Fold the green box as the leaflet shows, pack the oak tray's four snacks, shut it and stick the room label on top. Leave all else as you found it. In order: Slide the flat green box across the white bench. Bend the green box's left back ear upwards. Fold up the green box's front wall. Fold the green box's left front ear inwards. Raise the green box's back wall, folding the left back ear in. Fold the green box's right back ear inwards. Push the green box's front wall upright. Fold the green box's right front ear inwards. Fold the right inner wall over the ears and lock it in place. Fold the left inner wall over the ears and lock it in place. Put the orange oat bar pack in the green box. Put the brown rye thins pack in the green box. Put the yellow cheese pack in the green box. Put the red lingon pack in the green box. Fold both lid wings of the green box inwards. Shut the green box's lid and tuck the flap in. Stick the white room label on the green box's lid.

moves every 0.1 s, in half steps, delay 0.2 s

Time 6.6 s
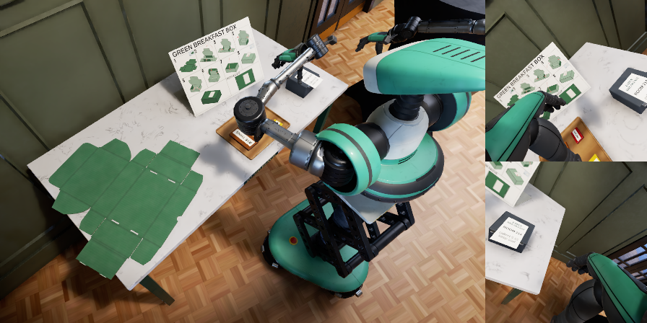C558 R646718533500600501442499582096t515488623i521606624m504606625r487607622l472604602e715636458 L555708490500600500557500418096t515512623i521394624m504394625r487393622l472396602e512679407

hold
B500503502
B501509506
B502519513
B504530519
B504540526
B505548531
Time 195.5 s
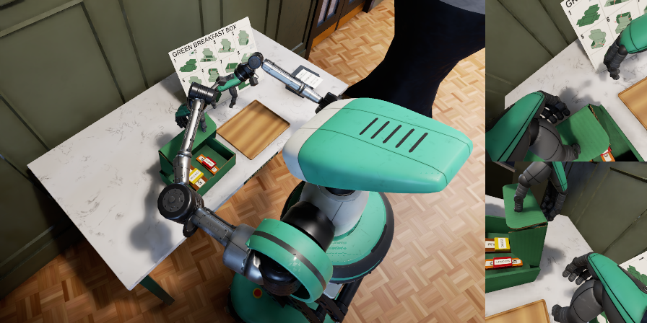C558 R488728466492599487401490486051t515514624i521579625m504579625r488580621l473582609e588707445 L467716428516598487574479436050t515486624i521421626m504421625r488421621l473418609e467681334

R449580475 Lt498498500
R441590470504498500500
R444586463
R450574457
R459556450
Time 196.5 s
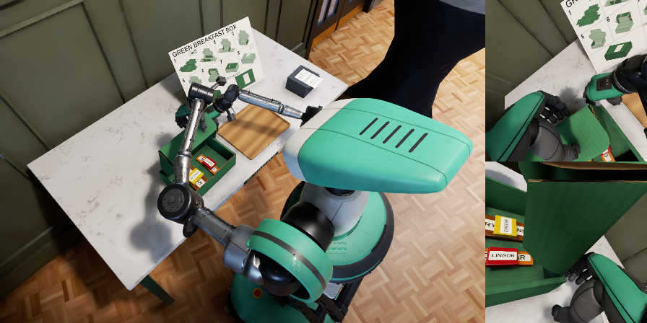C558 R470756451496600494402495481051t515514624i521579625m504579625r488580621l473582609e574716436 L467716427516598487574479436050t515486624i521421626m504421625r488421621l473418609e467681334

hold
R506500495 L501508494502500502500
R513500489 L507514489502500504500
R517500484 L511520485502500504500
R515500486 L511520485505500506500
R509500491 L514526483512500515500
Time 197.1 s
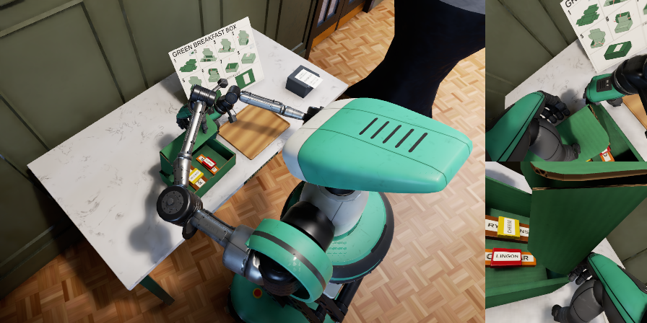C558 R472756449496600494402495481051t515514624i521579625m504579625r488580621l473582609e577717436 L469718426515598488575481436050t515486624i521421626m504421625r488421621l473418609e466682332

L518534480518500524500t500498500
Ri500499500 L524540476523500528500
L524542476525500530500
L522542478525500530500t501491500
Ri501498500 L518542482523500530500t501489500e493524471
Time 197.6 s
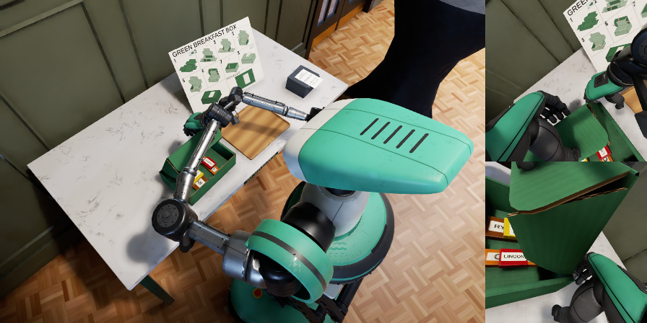C558 R474756448496600494402495481051t515514624i521581626m504579625r488580621l473582609e579717436 L474724421497600503576504435057t513493624i521421626m504421625r488421621l473418609e463689324

Ri501497500 L517542484523500530500t502487500e498524476
Ri501496500 L515542485525500530500t503485500e500526478
L517540484527500530500t505484500e504530482
Ri502495499 L515538486525498528500t507483500e507528487
R502500496498498500500i502494499 L509526493516498519500t508483500
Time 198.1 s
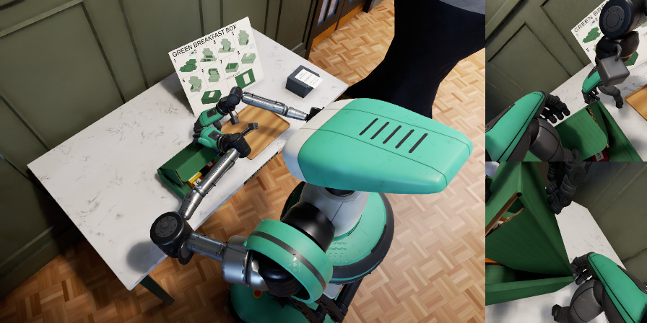C558 R473756448496600494402495481052t515514624i520582626m504579625r488580621l473582609e579717436 L479733417474594523571535438056t510491624i521421626m504421625r488421621l473418609e462695318

Lt508483499
Ri503493500 L494504505504500504500t509484499
Lt510484499
R501500494i503492500
Lt510484498
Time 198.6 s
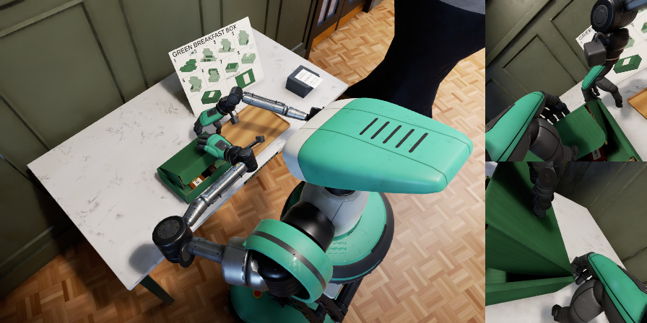C558 R473756449495600494402494482052t515514624i520582625m504579625r488580621l473582609e579717436 L481736415467590529568544441052t512487624i521421626m504420625r488421621l473418609e463697316

Ri503491499 L496510504505498506500t510484498
L502522502509498511500t510484498i499500499
Ri504491499 L508530497t510484498
Ri504491499 L510526495498500496500t510484498m499501500
Ri504491499 L509518493486500483500t510485498
Ri503491500 L507512493479498474500
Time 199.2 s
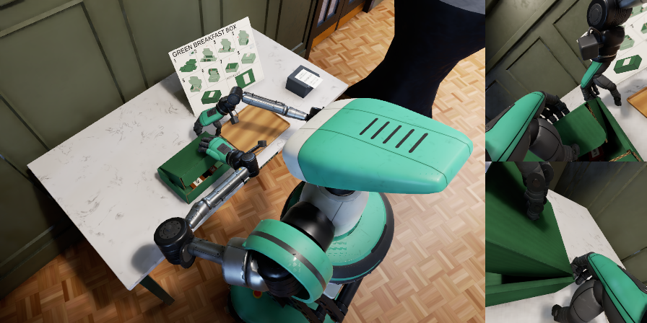C558 R473756449495600494402494482051t515514624i521580625m504579625r488580621l473582609e579717436 L482739414463587532566548443051t514486624i521420625m504419625r488420621l473418609e464699316

L506510495477498472500t504488499i500502501m500503501e496492504
R502500496i501494500 L504510496475500470500m500504501
Ri501496499 L504512498475500468500t500492500
L504518498475500468500t498493499m501505500
Ri500498500 L504522498475500468500t497493499i501501500m501507500
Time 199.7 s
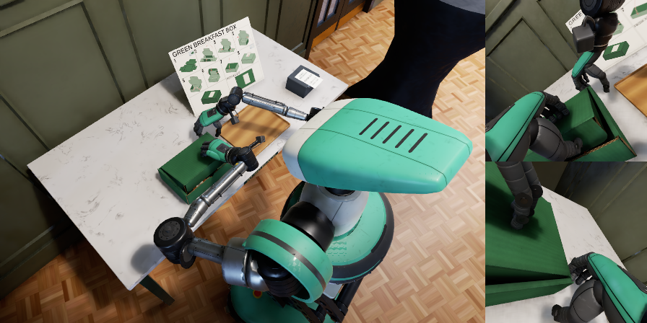C558 R473756448495600494402494481048t515514624i523576625m504579625r488580621l473582609e579717436 L485742411483597515574523436047t522481625i520420626m503417626r488420621l473418609e463698317

Ri500499500 L504526498475500468500t496494499
Ri500501500 L502524498479500474500t496495499m501508499
Ri500502500 Lt497502500i500499500
Ri499503500 Lt498508500m500501499
Ri499503500 Lt499508501m500497500
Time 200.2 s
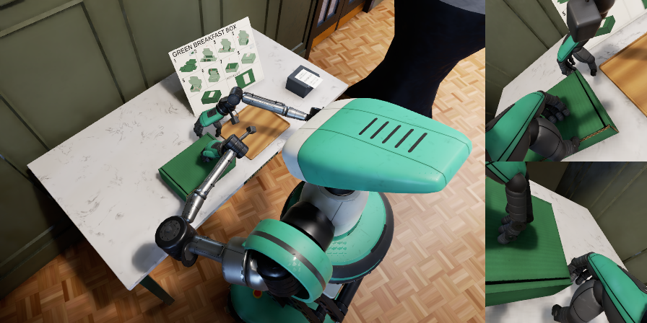C558 R474756448496600494402494481048t515514624i523574625m504579625r488580621l473582609e579717436 L487747410506600495575492435039t517476624i521421626m504424625r488420621l473418609e465700318

Ri499503500 Lt499506500m500496500
R500496502t500503500i499497500m500497500r499498500l500497500 L500496500t499497500i500503499m500503500r500503500l500502500
R499474514t500509500i499491500m500492500r499492500l500491500 L504472498t500495500i500505500r500505500l500504500e494484503
R501450526500502502500t500505500i499496500m500495500r500494500l500494500 L505446493t500495500i500505500
R519438534501506514500t501511499i500496500r500494500l500495500 L495432488t500496500i500504500m500504500r500505500l500504500
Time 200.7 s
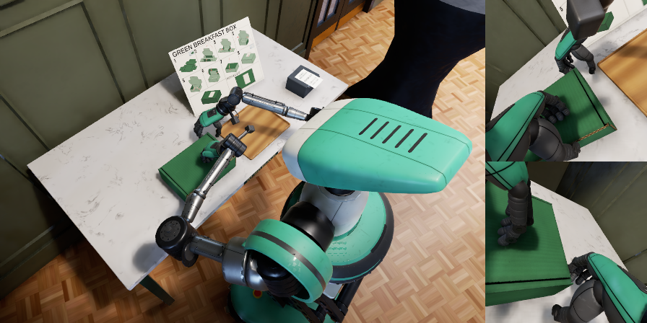C558 R474756448496600493402495481047t515515624i521576625m504578625r488579621l473580609e579717436 L487747410506600495575492435045t515483624i521422625m504424625r488422621l473419609e464699318

R546442534501510526500t500500501m500498500r500499500 L485436485t500496500i500505500m500504500r500505500l500504500
R576452537499514534500t500503500i500496500m500495500r500496500l500495500 L474444484502504500500t500496500i500505500m500504500r500505500l500504500
R594460539500516538500t499502500r500496500e641498500 L472456485504510502500t500496500i500505500m500504500r500505500l500504500
R609470542502518536500t500506499m500499500e654488491 L466474485510522503500t500496500i500505500m500504500r500505500l500504500
R615476541503518534500t502521494i500490497m500496498e651478479 L465490487515530505500t500496500i500505500m500504500r500505500l500504500
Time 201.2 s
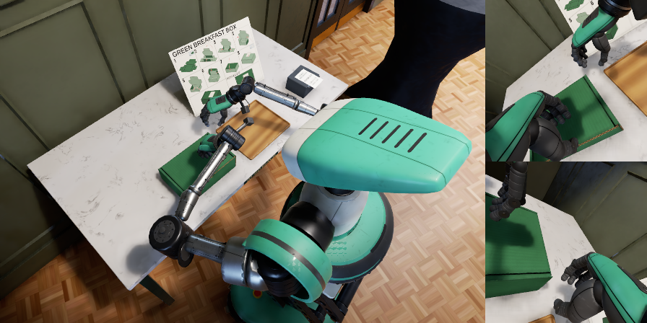C558 R483742457477597495403477488032t515523624i521569625m504570625r487571621l473572609e599716439 L484732407506600496574493433031t515476624i521430625m504431625r488430621l473425609e461693314

R617484541503518532500t500499500i500501500m500499500e641476464 L463502488517534506500t500496500i500505500m500504500r500505500l500504500
R617488541503518530500t500508498i500495499m500496499e623484446 L465500487517536506500t500495500i500505500m500504500r500505500l500505500
R619494541503518528500t499490503i500504502m500500501e599508424 L465502487517536506500i500505500m500504500r500505500l500505500
R619498543503518526500t500502500i500499500e575532404 L465502487519536506500t500496500i500505500m500504500r500505500l500505500
R619502543502518524500t499493502i500503501 L463504488519534506500t499495500i500505500m500504500r500505500l500505500
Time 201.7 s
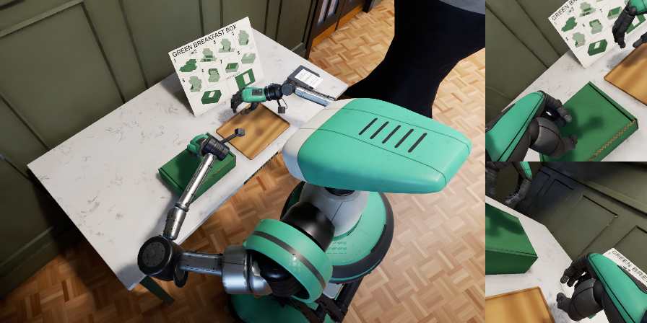C558 R510736467450587504413450501017t516533622i521564624m504566625r487568621l473570609e632713427 L475730404502600507554505416018t515470625i521437625m504437625r488438622l473432609e457692297

R619506545504518522500 L461500490519534506500i500505500m500504500r500505500l499505500
R619510543504518520500 L463502490517536506500t500495500i500506500m500504500r500505500l500505500
R619512545504518520500t500498500i500501500 L463502488517536506500t500495500i500506500m500504500r500505500l500506500
R617512545504518520500 L463504488517536504500t500495500i500506500m500504500r500505500l500506500e502482458
R617514545504518520500 L463504488518536504500t500495500m500504501l500506500e501480466
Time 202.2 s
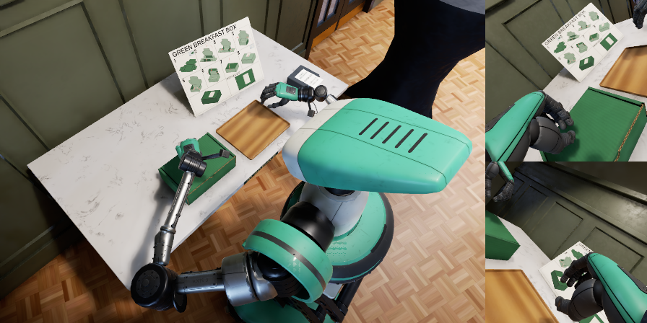C558 R539736478435574515426433511025t515527624i521567625m504567625r487568621l473570609e639724403 L466731402501598522525521405004t515463625i521445626m504443625r488445622l473440609e457691283

R615516545504518520500 L463502490519536506500t500496499m500504500
R613518545504520520500 L463502490519536506500t501494498i499504498m500501499
R611518547506520520500e480516482 L461500490517536506500t502481493i499510496m500504498
R609522550506520520500e482512496 L465502489517534506500t503477490i498513494m500504497l500501500
R610522552506520518500e481510510 L479500494513522505500t502487495i499508497m500502499
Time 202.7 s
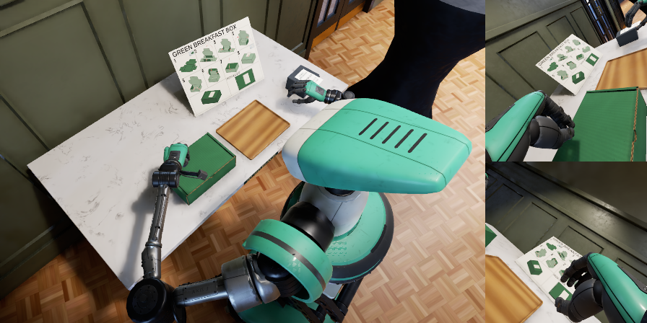C558 R567738490426561529442421518026t515526624i521567625m504567625r487568621l473570609e635730393 L456731400506593536494536407000t515458624i521449626m504448625r488449622l473446610e458688276

R606524552506522518500e482508520 L494502499506510501500t501498499i500503499m500499500
R604524556506524518500 Lt501500500
R600528561506524518500 Lt501499499
R595530565506526518500 Li500503499
R583530564508526515500
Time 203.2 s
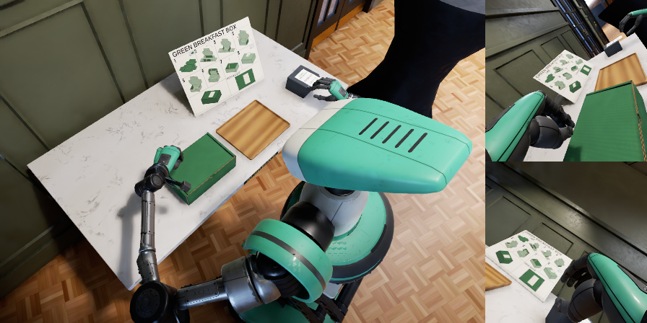C558 R594743504425547546459412523026t515526624i521567625m504567625r487568621l473570609e630731399 L452731399509591541482542411000t514457624i521448626m504447625r488449622l473447610e459691276

R552520543505518510500
hold
hold
R500500498500502498500 L500498498
hold
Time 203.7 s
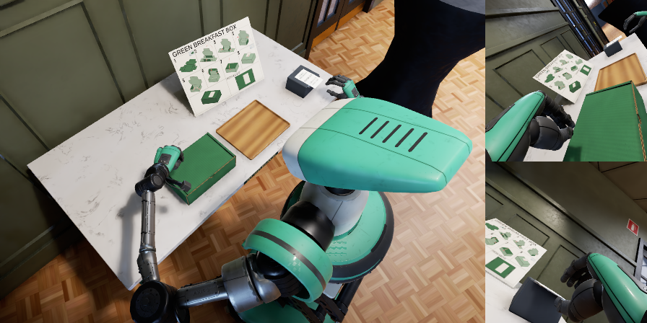C558 R608747515428537559471407524026t515526624i521567625m504567625r487568621l473570609e627730408 L452732399509591541482542411000t514457623i522448626m504447625r488449622l473447610e459691276

hold
R482506518
R463512534
R457510536
R465508530
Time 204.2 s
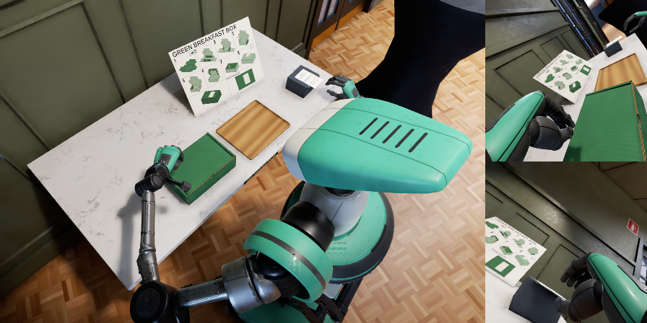C558 R606748517429538559471407524026t515526624i521567625m504567625r487568621l473570609e624730410 L452731399509591541482542411000t514457623i522448626m504447625r488449622l473447610e459691276

R472504523e492494519
R476502518
R485500512
hold
hold
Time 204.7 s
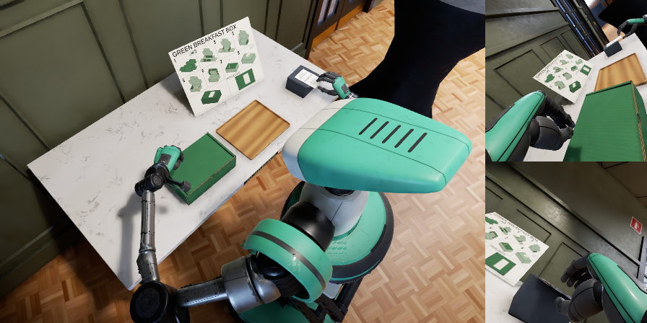C558 R598749523429538559471407524026t515526624i521567625m504567625r487568621l473570609e621729416 L452731399509591541482542411000t514457623i522448626m504447625r488449622l473447610e459691276

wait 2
R500500500t501505500i501498500m500497500r500498501
Rt500503501m499497500r499497501
Rt500503501i501497500
Rt500504500m500497500r499497501 Li499503499
Rt500506500i500498500
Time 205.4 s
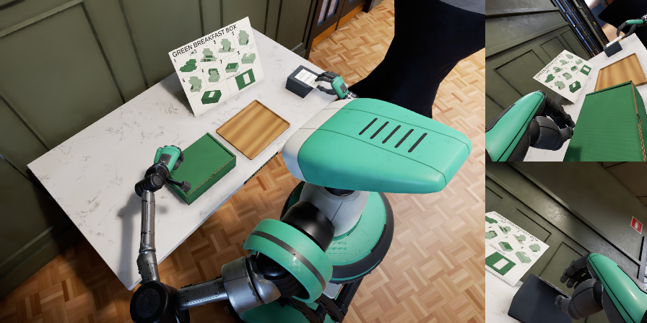C558 R598750524429538559471407524021t515529625i522565625m503564625r487566622l473570609e621729416 L452731399509591541482542411000t514457623i522448626m504447625r488449622l473447610e459691276

Rt501506499i500498500m500497500r500498500
Rt501506499i500498500m500497500r500497500
Rt501507499i500498500 Li500503499
Ri500498500m500497500r500497500
Ri500498500m500497500r501496499
